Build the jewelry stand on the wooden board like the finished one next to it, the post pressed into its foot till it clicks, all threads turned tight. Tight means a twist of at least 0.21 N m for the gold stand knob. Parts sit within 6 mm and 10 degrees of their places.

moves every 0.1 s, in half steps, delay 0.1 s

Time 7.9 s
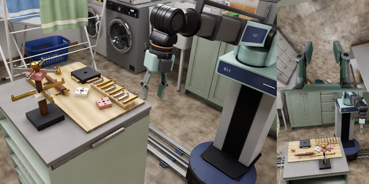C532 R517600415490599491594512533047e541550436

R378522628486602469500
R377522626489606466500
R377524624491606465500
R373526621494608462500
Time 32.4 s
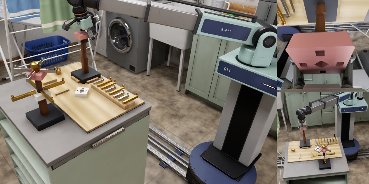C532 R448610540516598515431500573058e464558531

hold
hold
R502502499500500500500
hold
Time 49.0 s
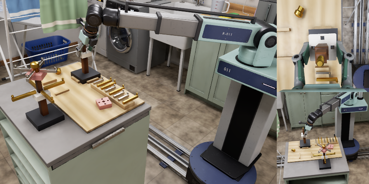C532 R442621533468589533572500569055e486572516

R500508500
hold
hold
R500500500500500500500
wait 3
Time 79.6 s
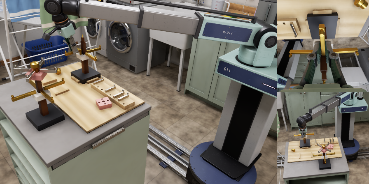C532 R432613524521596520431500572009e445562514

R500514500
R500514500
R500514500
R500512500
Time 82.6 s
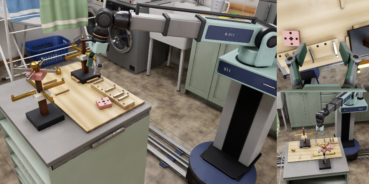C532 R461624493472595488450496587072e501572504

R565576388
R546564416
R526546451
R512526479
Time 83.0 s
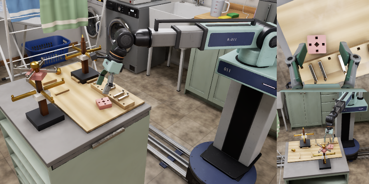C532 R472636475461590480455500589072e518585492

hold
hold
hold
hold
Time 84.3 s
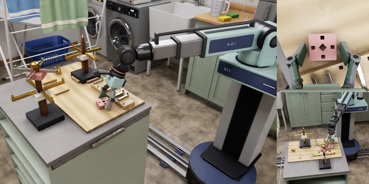C532 R473651472461590480456500590072e520597490

R500500500500500500460
R500500500500500500460
R500500500500500500460
R500500500500500500460
R500500500500500500490
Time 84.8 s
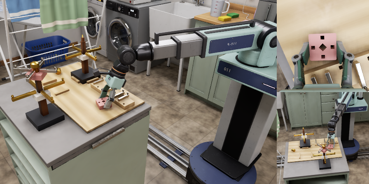C532 R473650472461590480456500590055e520597490

R500500500500500500490
R500494500500500500490
R500484500
R493462504
R480436515
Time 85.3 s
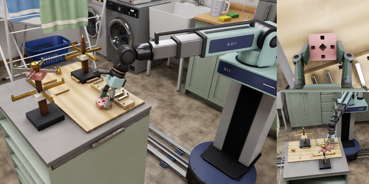C532 R473650472461590480456500590055e520597490

R462410533500496500500
R445386552502488499500
R434374568505472496500
R427370581506452494500
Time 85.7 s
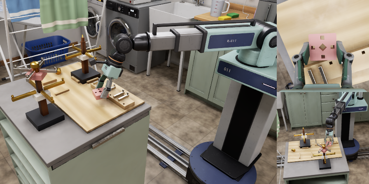C532 R469637476461590480454500589055e515586494

R429374591506432492500
R429376599504418492500
R434382608503410495500
R437386615499406498500
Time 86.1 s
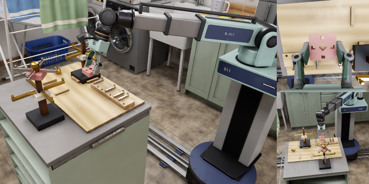C532 R457617490473592472428500570055e498568508

R441394622494408500500
R446400631490414503500
R454414637490428503500
R462430643492448502500
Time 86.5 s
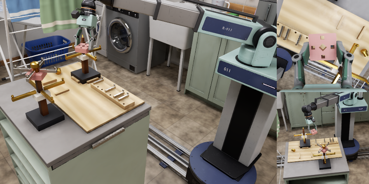C532 R447599509490591461404501526055e477552530

R473454629494468502500
R484484604
R491504570
R497514537
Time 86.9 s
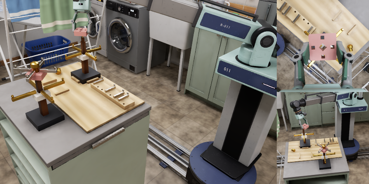C532 R442590530499590456400500503055e467545552

R499512515
hold
hold
hold
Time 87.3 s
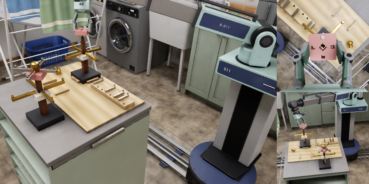C532 R442592535499590456400500502055e466546556

R500514500
R500526500
R500532500
R500530500
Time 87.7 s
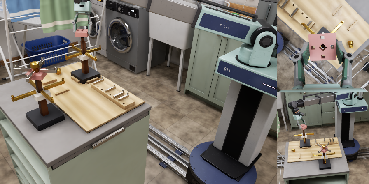C532 R442595535499590456400500502055e466548556

R500526500
R500528500
R500528500
R500524500
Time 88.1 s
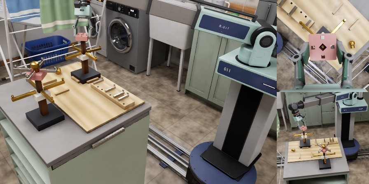C532 R442599535499590456400500502055e467552556

R500516500
hold
hold
R500502500500498500515
hold
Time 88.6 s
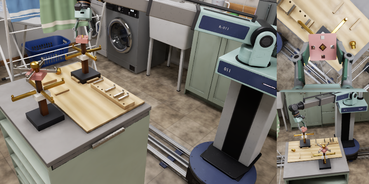C532 R442601535499590456400500502055e467555556

hold
hold
R501496504
R499476523
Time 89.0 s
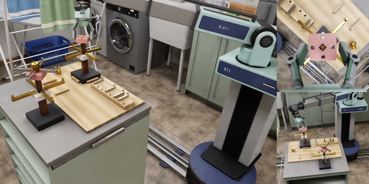C532 R442602535500590456400500502070e466555556

R500456544
R500442557
R501446554
R501464535
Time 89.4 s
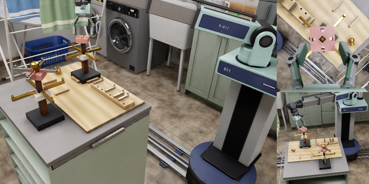C532 R442596540499590456400500502070e466550561

hold
hold
R501498502
hold
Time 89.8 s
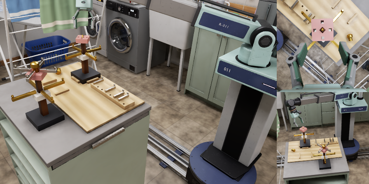C532 R442592544500590456400500502070e466546564

hold
R529504484502486512460
R560506466502468525460
R598506447502440546460
R618506436505420561500
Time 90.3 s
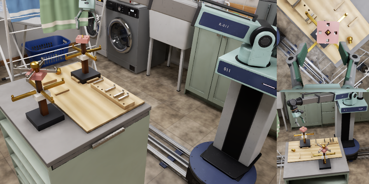C532 R447592542497590456401493492066e471546563

R621514431508406571463
R615522427512402576500
R596540427517400579500
R578558430520400580500
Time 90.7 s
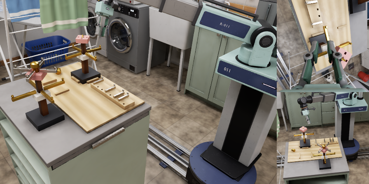C532 R466595530484588456427460445020e496549553

R552580435525400578500
R528596438530400579500
R502608447534402579500
R481614454536404579500
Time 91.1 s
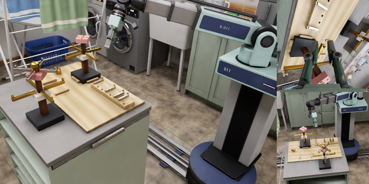C532 R474607520471585455488450414020e514561543

R460622462541408579500
R446626469542412577500
R441620475541424567500
R444608483534440554500
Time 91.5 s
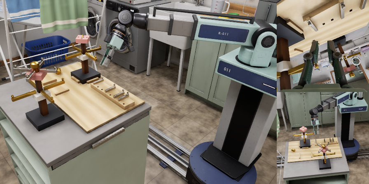C532 R468627514458579454549478416020e517580538

R461586490524462534500
R478568497513480519500
R494550500
R498538501
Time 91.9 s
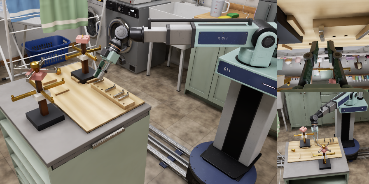C532 R462641512453576455569499427020e514595536

R500524500
hold
hold
hold
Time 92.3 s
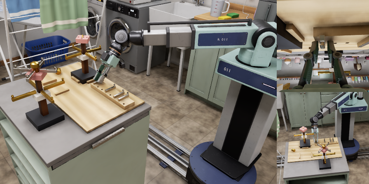C532 R462645512453575455569500428020e514599536

hold
R500500500500500500480
hold
hold
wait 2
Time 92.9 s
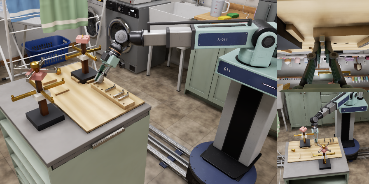C532 R462645512453575455569500428009e514600536

hold
R500488500
R500466500
R508440510501510491500
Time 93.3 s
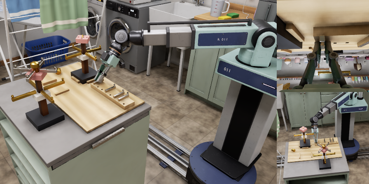C532 R462644512453575455569500428009e514599536

R519422527501530479500
R529410545503552463500
R531402555506574454500
R525398557507590451500
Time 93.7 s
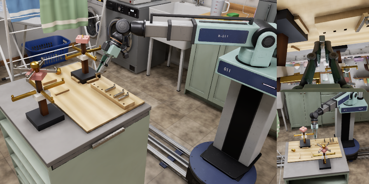C532 R465632516455582463555493417009e515588536

R517398553510600453500
R507398548514604458500
R497400541516608465500
R485400532521610474500
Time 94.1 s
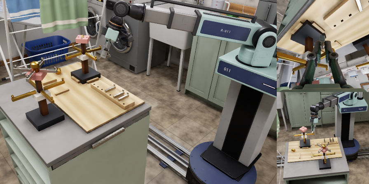C532 R468616525466593490503490401009e513569531

R476402523524610482500
R466404513529610491500
R456408506531610498500
R444412497533608506500
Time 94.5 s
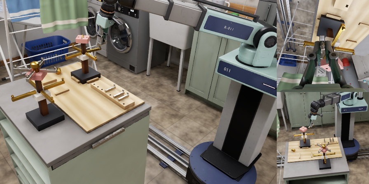C532 R464600528478596519445505417009e502553520

R433416488538606515500
R422428479540602520500
R412446468542596526500
R415476467539582529500
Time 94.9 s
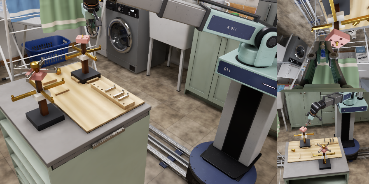C532 R453587527492587548408512463009e485544505

R429510470534566527500
R455532479526546521500
R477534488
R490526495
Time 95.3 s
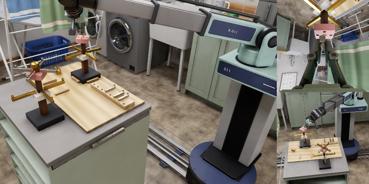C532 R442588522501577564400502499009e467548491

hold
R500506500501500502500
R500502500
hold
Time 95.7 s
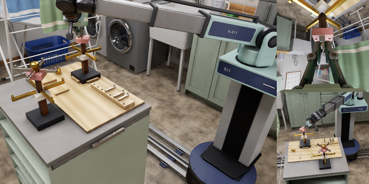C532 R442590522501575566400500502009e465552489

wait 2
R500502500
R500506500
R500510500
R500512500
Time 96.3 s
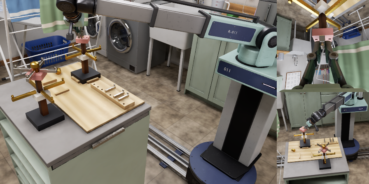C532 R442591522501575566400500502009e465552489

R500514500
R500514500
R500516500
R500516500
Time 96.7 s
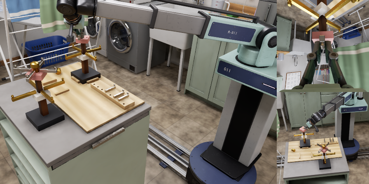C532 R442593522501575566400500502009e465554489

R500516500
R500514500
R500510500
hold
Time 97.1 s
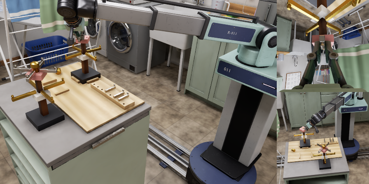C532 R442596522501575566400500502009e465556489

hold
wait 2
R500502500500500500511
hold
hold
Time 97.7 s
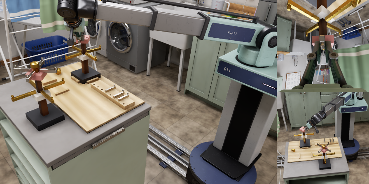C532 R442596522501575566400500502009e465557489

hold
hold
hold
R500488500
R500468500
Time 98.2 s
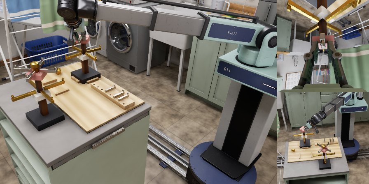C532 R442596522501575566400500502020e465557489

R513456500
R536460501
R574486495489508506500
R613524484472522518500
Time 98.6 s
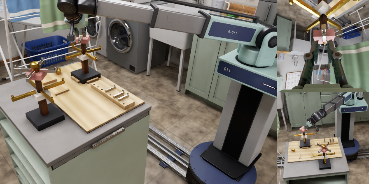C532 R443591522501575566400499502020e467552489

R634562467451540531500
R633592448433558541500
R616614429421570541500
R592628415414578534500
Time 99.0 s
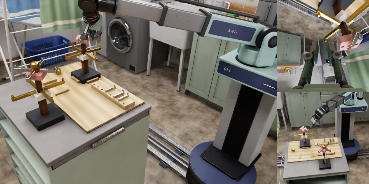C532 R462598518499588548403488520020e487553495

R570640406418576525500
R549648404427568515500
R531646414444550510500
R516636434466530505500
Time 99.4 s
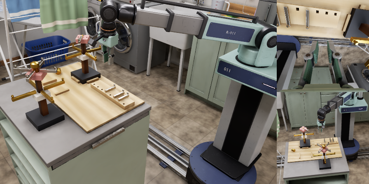C532 R475620504495600507422492562020e503566504

R507614456
R501588477
R501564489
R501546497
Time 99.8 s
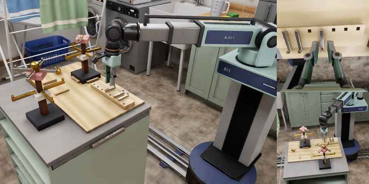C532 R477639495493600493431500572020e506583503

R500530500
R500518500
hold
hold
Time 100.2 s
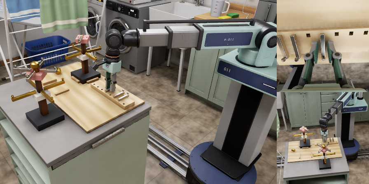C532 R478645495493599493431500572020e506588503

hold
R500500500500500500480
hold
hold
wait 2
